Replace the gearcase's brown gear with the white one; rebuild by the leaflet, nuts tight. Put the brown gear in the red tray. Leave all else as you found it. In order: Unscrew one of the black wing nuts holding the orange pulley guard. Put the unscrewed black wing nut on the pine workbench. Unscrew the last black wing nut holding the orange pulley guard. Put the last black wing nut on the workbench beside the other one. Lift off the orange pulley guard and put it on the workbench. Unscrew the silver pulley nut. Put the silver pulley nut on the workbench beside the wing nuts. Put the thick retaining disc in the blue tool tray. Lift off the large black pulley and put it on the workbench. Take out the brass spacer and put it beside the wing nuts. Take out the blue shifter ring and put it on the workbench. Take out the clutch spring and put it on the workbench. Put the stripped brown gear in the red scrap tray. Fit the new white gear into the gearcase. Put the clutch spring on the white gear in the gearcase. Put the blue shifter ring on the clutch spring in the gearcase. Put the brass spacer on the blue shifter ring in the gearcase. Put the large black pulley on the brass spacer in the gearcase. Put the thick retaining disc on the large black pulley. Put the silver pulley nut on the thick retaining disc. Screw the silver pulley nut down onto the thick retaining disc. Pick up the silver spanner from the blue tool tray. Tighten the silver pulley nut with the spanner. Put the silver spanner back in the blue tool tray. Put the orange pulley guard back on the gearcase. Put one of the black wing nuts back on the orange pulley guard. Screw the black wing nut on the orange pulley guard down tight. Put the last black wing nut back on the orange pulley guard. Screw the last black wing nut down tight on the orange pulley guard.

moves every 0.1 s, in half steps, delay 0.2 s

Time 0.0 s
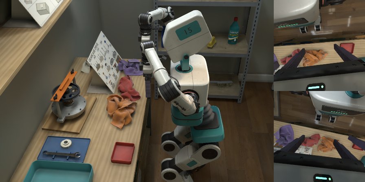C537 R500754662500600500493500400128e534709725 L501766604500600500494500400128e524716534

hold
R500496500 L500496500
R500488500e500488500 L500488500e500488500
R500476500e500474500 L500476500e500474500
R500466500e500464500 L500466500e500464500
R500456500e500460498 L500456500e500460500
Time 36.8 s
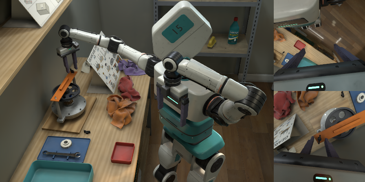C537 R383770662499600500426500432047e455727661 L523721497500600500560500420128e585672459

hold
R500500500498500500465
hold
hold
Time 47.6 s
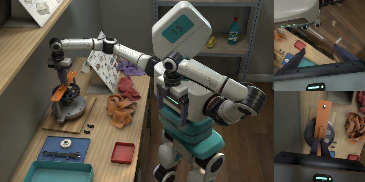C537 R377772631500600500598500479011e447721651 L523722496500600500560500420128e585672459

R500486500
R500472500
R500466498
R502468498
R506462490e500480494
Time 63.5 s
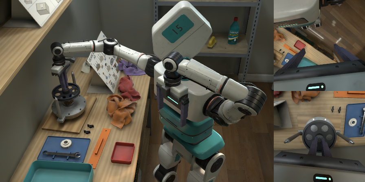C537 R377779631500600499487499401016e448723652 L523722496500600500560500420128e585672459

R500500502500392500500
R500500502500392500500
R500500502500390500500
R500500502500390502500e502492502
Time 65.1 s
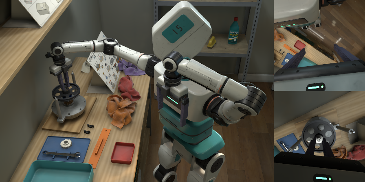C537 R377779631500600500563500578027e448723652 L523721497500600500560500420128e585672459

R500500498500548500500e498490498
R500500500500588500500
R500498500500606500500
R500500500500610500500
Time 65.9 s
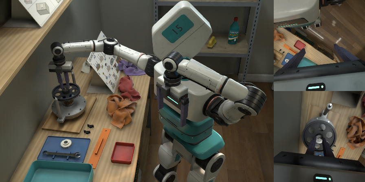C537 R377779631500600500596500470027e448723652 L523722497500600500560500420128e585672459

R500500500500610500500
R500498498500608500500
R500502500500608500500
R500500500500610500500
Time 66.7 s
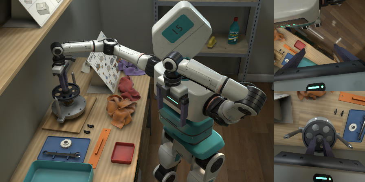C537 R377779631500600500461500408027e448722652 L523722497500600500560500420128e585672459

R500502500500610500500
R500502502500610500500
R500500500500608500500
R502500500500602500485
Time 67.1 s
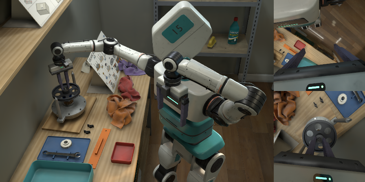C537 R377779631500600500405500468027e448723652 L523721497500600500560500420128e585672459

R500498500500564500500
R500500500500522500500
hold
hold
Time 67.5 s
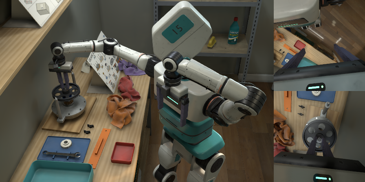C537 R377779631500600500401500517016e448723652 L523721497500600500560500420128e585672459

hold
R500500500500500500495
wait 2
R500500498500452500500e504496502
R500500498500406500500
R502500498500392500500
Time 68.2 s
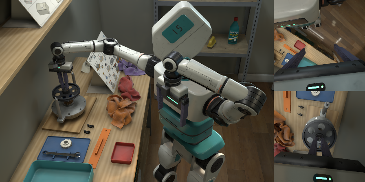C537 R377779631500600500400500502016e448723652 L523721497500600500560500420128e585672459

R502500498500390500500
R502500500500390498500
R502500500500390498500e500496498
R504500500500390498500
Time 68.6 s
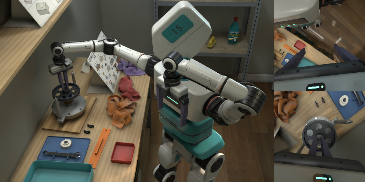C537 R377779631499600500431500428016e448723652 L523722497500600500560500420128e585672459

R504500500500390498500
R504500500500390500500
R504500500500390500500e500494500
R504500502502390498500
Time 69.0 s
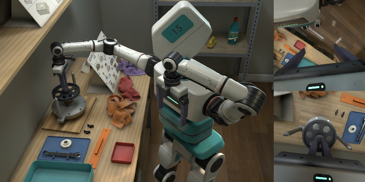C537 R376779630499600499508500400016e448723652 L523722496500600500560500420128e585672459

R504500502502390498500
R504500502502390500500
R504500504500390500500
R504500504500390500500
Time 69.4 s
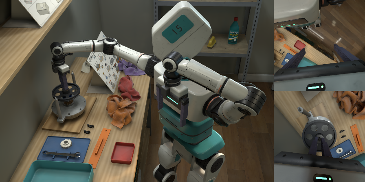C537 R377779630500600500579500439016e448723652 L523722496500600500560500420128e585672459

R502500504502392500500
R502500504502392500500e498494498
R502500504502390500500
R500500504502390500500
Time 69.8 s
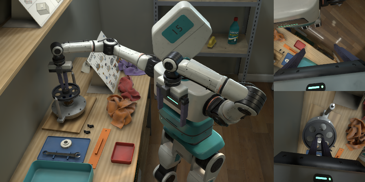C537 R377779630500600499598500518016e448723652 L523722496500600500560500420128e585672459

R500500504500398500511
R500500504500438500500
R500500504502478500500
hold
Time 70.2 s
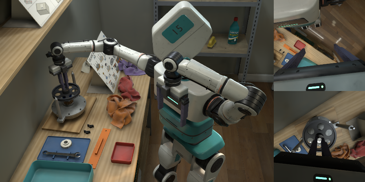C537 R377779630500600500564500577020e448723652 L523722496500600500560500420128e585672459

R500500500500508500500
R498500500500548500500
R498500500500590500500
R500500500500606500500e500494500
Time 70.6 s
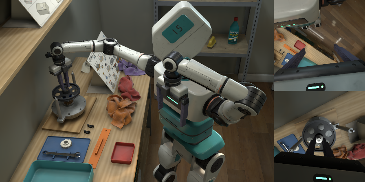C537 R377779631501600500574499567027e448723652 L523722496500600500560500420128e585672459

R500500500500610500500
R500500498500610502500
R502500500500610500500
R500500500500610500500
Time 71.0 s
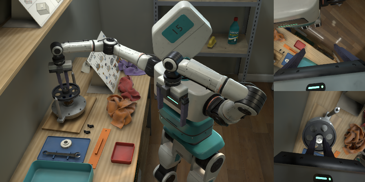C537 R377779631500600500600500491027e448723652 L523722496500600500560500420128e585672459

R500500500500610500500e500494500
R500500500500610500500
R500500500500608500500
R500502500500608498500
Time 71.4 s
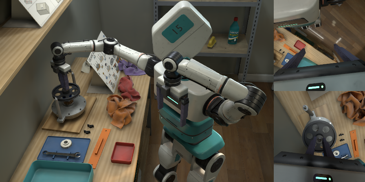C537 R377779631499600500560500420027e448722652 L523721497500600500560500420128e585672459

R500500500498610500500
R500500500500610500500
R500500500500610500500e498496498
R500500498500610500500
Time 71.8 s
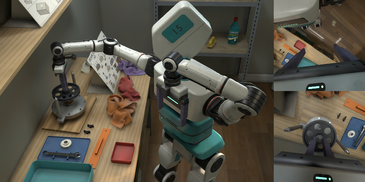C537 R377779631500600500481500402027e448723652 L523722497500600500560500420128e585672459

R500498500500610500500
R502500502500610500500
R500500500498610500500
R500500500498610500500e502496502
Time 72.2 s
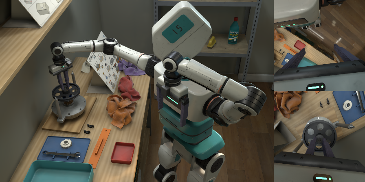C537 R377779631500600500414500449027e448723652 L523721496500600500560500420128e585672459

R500500500500602500485
R500500500500562500500
R500500500500520500500
R500500500
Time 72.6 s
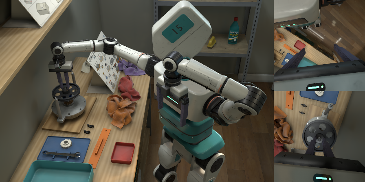C537 R377779631500600500401500515027e448723652 L523722497500600500560500420128e585672459

R500500500500500500500
hold
hold
hold
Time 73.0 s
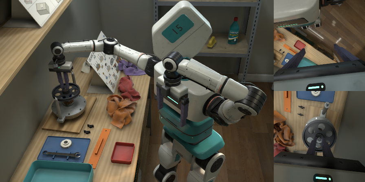C537 R377779631500600500401500516016e448723652 L523722497500600500560500420128e585672459

hold
R500500500500500500495
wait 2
R500500500500454500500
R500500500500406500500
R502500500500392500500
R502500500500392500500e500494500
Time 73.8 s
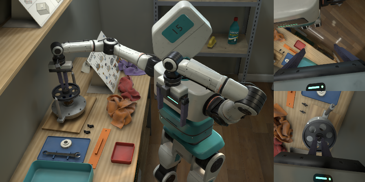C537 R377779631500600500402500481016e448723652 L523721497500600500560500420128e585672459

R502500500500390500500
R502500500500390500500
R502500500500390500500
R504500500500390500500
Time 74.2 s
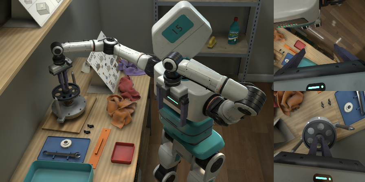C537 R377779631499600500448499415016e448723652 L523722496500600500560500420128e585672459

R504500500500390500500
R504500502502390498500
R504500502502390498500e498494496
R504500502502392500500
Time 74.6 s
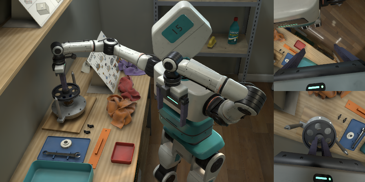C537 R377779630500600499529499404016e448723652 L523722496500600500560500420128e585672459

R504500502502392500500
R504500502502390498500
R502500504502390498500
R502500504500390500500e500494500
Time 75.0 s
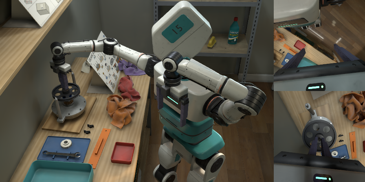C537 R377779630500600500590500457016e448723652 L523722496500600500560500420128e585672459

R502500504500390500500
R502500504502392500500
R502500504502392500500
R500500504500398500511
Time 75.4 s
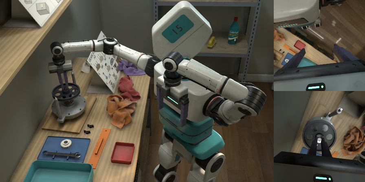C537 R377778630500600500592500538016e448723652 L523722496500600500560500420128e585672459

R500500504500436500500
hold
hold
hold
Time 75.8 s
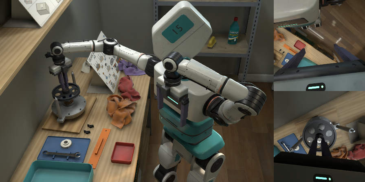C537 R377778630500600500563500578016e448723652 L523722496500600500560500420128e585672459

hold
hold
hold
R500500500500508500500
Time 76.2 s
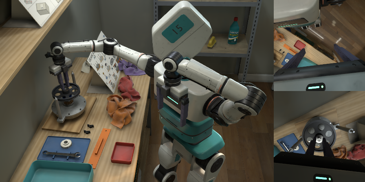C537 R377779631500600500564500577027e448723652 L523721497500600500560500420128e585672459

R500500500500546500500
R500500500500588500500e500494500
R500500500500606500500
R500500498500608500500
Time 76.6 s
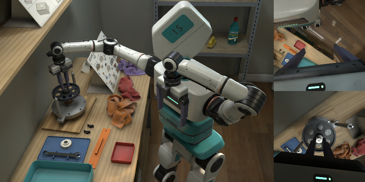C537 R377779631500600500586500551027e448723652 L523721497500600500560500420128e585672459

R500500500500610500500
R500500500500610500500
R500500500500610498500
R500500500500610498500e498494496
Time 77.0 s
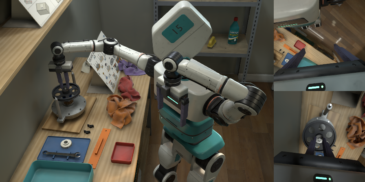C537 R377778631500600500596500471027e448723652 L523722496500600500560500420128e585672459

R500500500500610500500
R500500500500610500500
R502500500500610500500
R500500498500608500500
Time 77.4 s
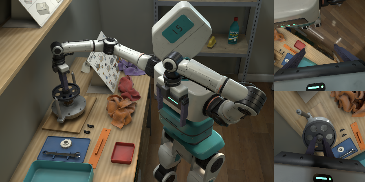C537 R377779631500600500542500409027e448723652 L523721496500600500560500420128e585672459

R500500500500608500500e500494500
R500500500500610500500
R500500500500610500500
R500502500500610498500
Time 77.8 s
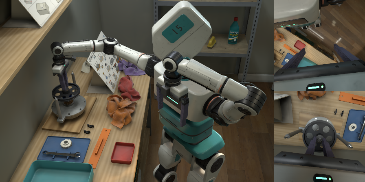C537 R377778631499600500461500408027e448722652 L523721497500600500560500420128e585672459

R500500500498610500500
R500500500500610500500
R500500502500610500500e502492500
R500500500500602500485
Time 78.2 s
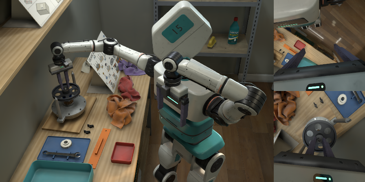C537 R377779631500600500405500468027e448723652 L523722497500600500560500420128e585672459

R500498500500562500500
R500500500500522500500
hold
hold
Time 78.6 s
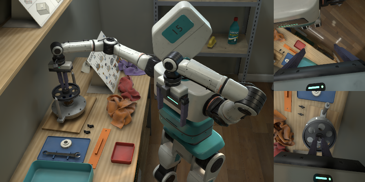C537 R377778631500600500401500517016e448722652 L523721496500600500560500420128e585672459

R500500500500498500495
hold
hold
R500500500500454500500
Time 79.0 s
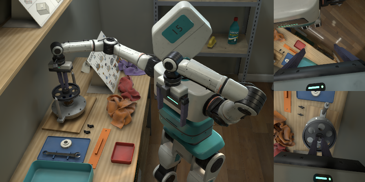C537 R377778631500600500401500516016e448722652 L523722496500600500560500420128e585672459

R500500500500408500500
R502500500500392500500
R502500500500390500500
R502500500500390500500
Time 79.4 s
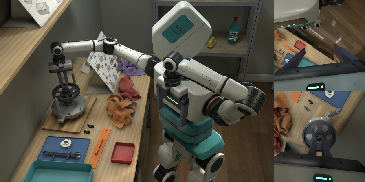C537 R377778631500600500408500462016e448723652 L523722496500600500560500420128e585672459

R502500500500390500500e502496502
R502500500500390500500
R502500500500390500500
R502500500500390498500
